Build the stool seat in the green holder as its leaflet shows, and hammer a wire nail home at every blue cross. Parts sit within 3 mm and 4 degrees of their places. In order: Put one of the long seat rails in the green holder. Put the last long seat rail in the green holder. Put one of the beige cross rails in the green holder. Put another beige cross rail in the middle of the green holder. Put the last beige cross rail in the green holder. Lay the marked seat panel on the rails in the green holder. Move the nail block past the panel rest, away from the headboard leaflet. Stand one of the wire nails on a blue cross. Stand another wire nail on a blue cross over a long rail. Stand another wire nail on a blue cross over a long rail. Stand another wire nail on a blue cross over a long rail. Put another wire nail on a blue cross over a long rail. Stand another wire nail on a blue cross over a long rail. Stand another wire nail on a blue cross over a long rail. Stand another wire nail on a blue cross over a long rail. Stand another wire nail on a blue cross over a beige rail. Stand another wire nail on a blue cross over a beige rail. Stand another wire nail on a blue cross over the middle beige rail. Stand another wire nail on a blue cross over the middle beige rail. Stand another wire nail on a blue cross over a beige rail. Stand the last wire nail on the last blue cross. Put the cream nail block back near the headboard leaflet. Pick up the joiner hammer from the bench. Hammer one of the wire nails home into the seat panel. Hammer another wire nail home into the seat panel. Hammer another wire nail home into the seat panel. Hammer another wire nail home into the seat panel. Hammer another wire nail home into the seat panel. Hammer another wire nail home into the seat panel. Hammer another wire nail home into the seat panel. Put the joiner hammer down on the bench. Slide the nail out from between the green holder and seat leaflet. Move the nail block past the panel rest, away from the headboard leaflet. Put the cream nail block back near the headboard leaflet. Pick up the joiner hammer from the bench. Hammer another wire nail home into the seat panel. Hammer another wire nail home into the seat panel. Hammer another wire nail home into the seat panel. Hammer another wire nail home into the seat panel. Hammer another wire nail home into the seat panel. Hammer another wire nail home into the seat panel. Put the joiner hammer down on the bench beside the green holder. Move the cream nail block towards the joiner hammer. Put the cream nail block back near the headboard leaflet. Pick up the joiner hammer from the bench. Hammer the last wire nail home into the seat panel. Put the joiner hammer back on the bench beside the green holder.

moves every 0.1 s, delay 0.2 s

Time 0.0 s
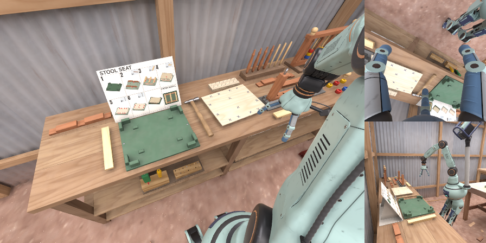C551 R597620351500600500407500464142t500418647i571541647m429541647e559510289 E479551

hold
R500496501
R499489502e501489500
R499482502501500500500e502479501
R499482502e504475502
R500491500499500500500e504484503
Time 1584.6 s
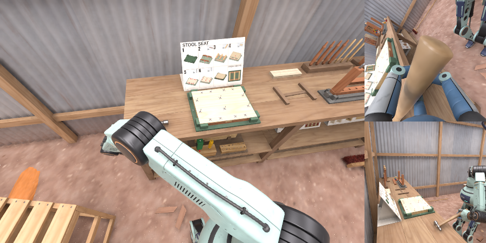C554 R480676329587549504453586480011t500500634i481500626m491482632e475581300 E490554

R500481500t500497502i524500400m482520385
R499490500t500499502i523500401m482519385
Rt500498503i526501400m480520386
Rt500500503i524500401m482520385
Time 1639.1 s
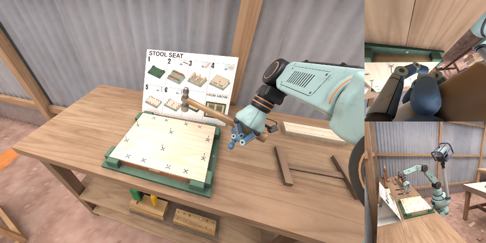C541 R538603334456583466465449422028t500499636i480487584m535480559e558531271 E516541

R503571497482504489500
R502564504483503491500m446523460
R497446503517497511500
R498428496522497512500
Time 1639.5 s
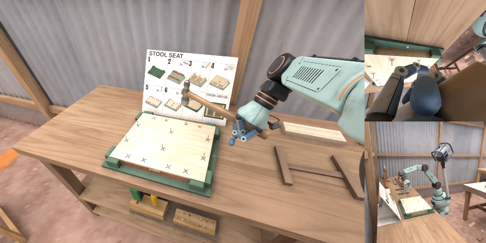C541 R538600334455584469466451420028t500499636i480487584m535480558e558530270 E516541

R503534495493502495500
R504596503475505486500m447524460
R501533505491502497500
R500466502510499507500
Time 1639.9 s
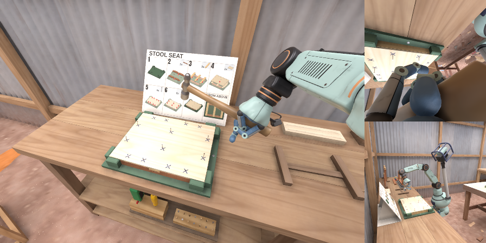C541 R537596335453584472467454417028t500499636i480486584m535480558e558527268 E516541

R499476500507499504500m447525460
R500505501500500500500
R500512501498500499500
R501505499499500499500
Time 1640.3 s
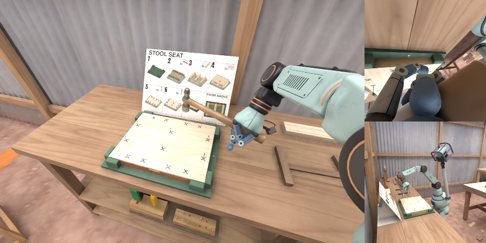C541 R537600335454583469466451420028t500499636i480486583m535480558e558530270 E516541

hold
Rm448525460
hold
hold
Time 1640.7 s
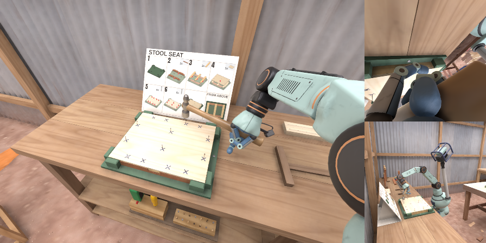C541 R538603334457583465464448422028t500499636i480486583m535480558e558532272 E516541

Rm448526460
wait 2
R497450500515497511500
R495419499523495517500i533526437
R499494496502499503500
R503592497475505486500
R501548503487502494500
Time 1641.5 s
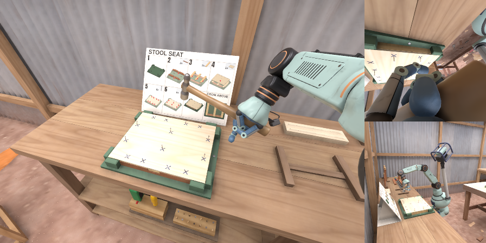C541 R536585335448582476473458413028t500499636i480486583m535480558e559525264 E516541

R498429502521496513500
R499437497519497510500
R503552496488503492500i534525438
R502579503479504489500
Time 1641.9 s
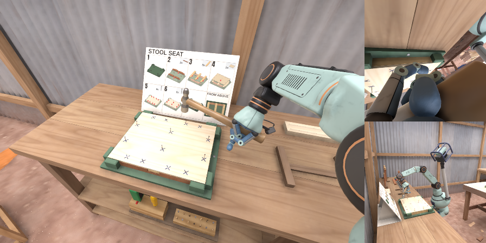C541 R536591334450582471471453417028t500499636i480486583m535480558e558527266 E516541

R499476503507498506500i534525438
R498414499526496515500
R501499496503500500500
R503588500478505486500
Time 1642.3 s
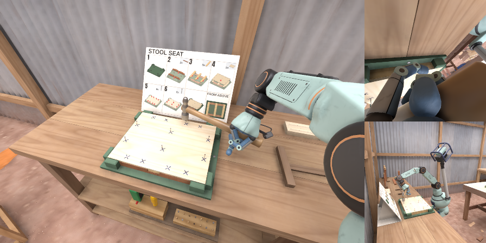C541 R537598333453581465469448421028t500499636i480486583m535480558e558530269 E516541

R500527504494501498500
R497415502525495516500
R499455496514498507500
R503572497482504488500
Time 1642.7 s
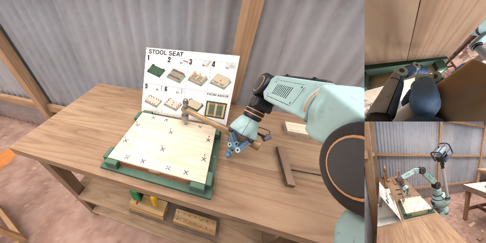C541 R537603333455581463466446423028t500499636i480486583m535480557e558532270 E516541

R501566503482503491500
R498449504515497510500
R499424497523497513500
R502526495495502496500
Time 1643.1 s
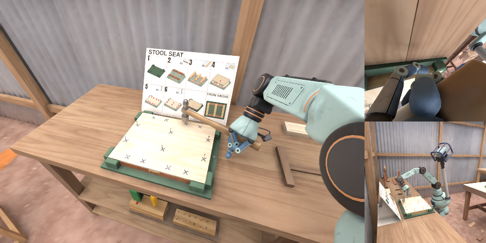C541 R537607332456581460465444425028t500499636i480487583m535480557e558533272 E516541

R502586501477504487500
R499501504500499501500
R498411502527495516500
R500476496509499504500
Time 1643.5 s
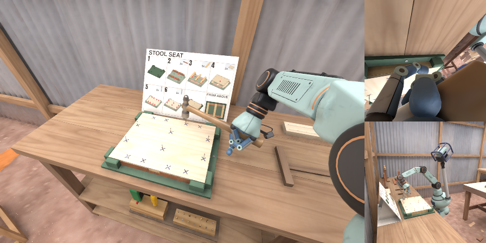C541 R537608333457581460464444426028t500499636i480487582m535480557e558534273 E516541

R503584498478505487500
R500547503487503494500
R498428503521496514500
R499437497519497510500
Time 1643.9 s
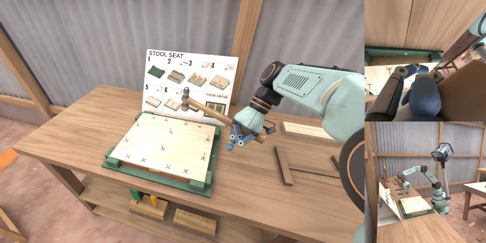C541 R537605334456581462465445424028t500499636i480487582m535480557e558533274 E516541

R503552496487503491500
R502592502475505486500
R500516504496501499500m448525461
R500460501512499507500i534525439
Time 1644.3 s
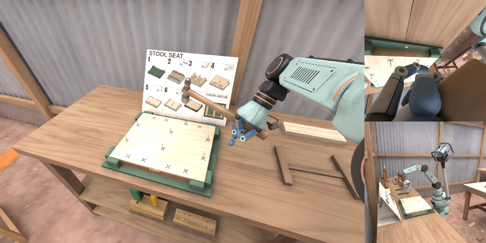C541 R537600334454582466466448421028t500499636i480487582m535480557e558531272 E516541

R499476501506499503500
R501505502499500499500
R501511501497501499500
R501505499
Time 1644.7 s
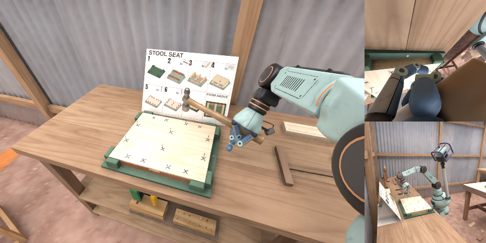C541 R537600335453582466467448421027t500499636i480487582m535480557e558532272 E516541

hold
hold
hold
hold
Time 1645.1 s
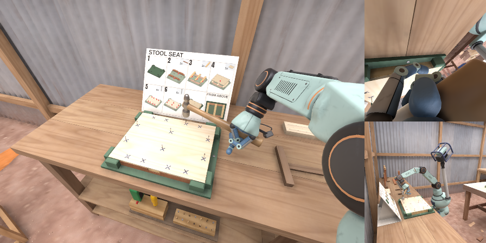C541 R537604334455581462465445425027t500499636i480487582m535480557e558534274 E516541

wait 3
R498455501513497509500
R497429501518495514500
R500501495499499501500
R502596493474504484500m447525461
R500547500488501494500i533525439
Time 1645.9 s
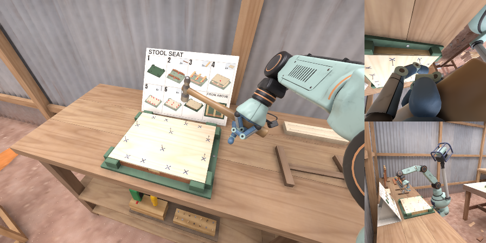C541 R536588335449581470473452417027t500499636i480487582m535480557e559528268 E516541

R498427506522496514500
R499447499514498507500
R502560494483503489500
R501571500481503489500m447524461
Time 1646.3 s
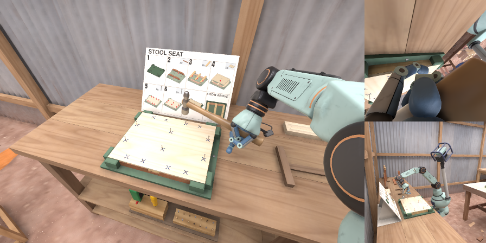C541 R536594334451580465471448420027t500499636i481487581m535480557e558530270 E516541

R499461505512498508500
R500427500520497511500
R501523495494501495500
R501585497477504486500
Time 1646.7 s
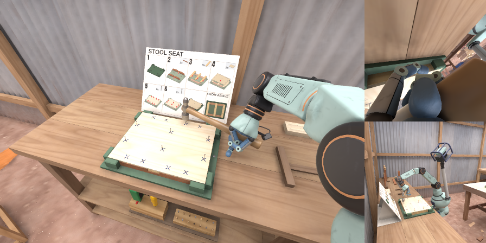C541 R537599333453580462469445423027t500499636i481487581m535480557e558532271 E516541

R499501503500500501500
R499412504525497516500
R499477498506499503500
R502584494477503485500
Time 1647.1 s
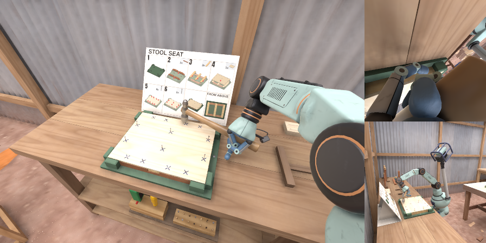C541 R537605333455579459467442426027t500499636i482487581m535480557e558534273 E516541

R500548501487502493500
R499427507521497514500
R500439500516498509500
R502552494486502490500
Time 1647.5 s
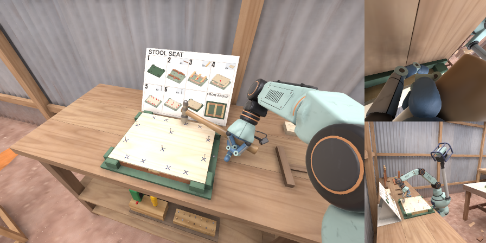C541 R536612332458578453464438430026t500499636i482488579m535480557e558536275 E516541

R501578498479503487500
R499475504508499505500
R500416502524497514500
R500499497501500499500
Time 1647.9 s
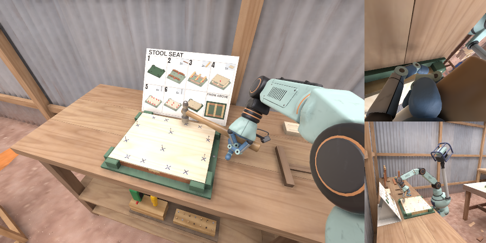C541 R537610332458578454464439429026t500499636i482488580m535480557e558537276 E516541

R502588496477503485500
R500525502494501497500
R499416506525497516500m447525461
R499457499511498506500i530524438
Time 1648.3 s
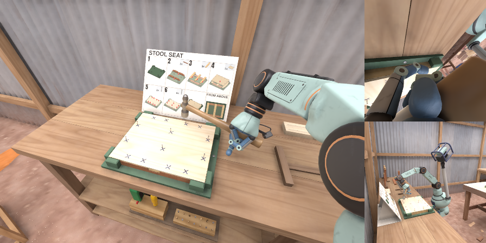C541 R537610332459579454463440429026t500499636i482488580m535480557e558537277 E516541

R502571494480503486500i533525440
R500565500482503489500i531524441
R499449505515498510500
R500425500520497512500i530524439
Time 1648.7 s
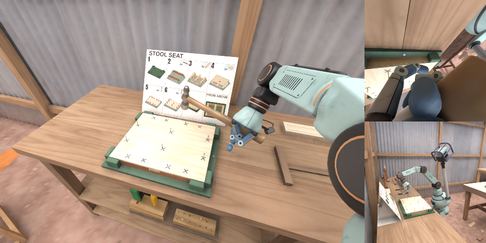C541 R537606333458580457464442427026t500499636i482488580m535479557e558536276 E516541

R501524496494501495500i533525441
R501586497477504486500i532525440
R500500503500500501500i531524441
R500411505526497516500i530524439
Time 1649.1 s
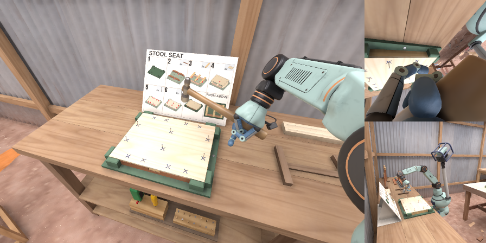C541 R537600334455581462467445423026t500499636i482488580m536479557e558533274 E516541

R499476499507499503500i532525440
R502583494477503485500i532525440
R500546501487501493500i531524441
R499427506521497514500m446525461
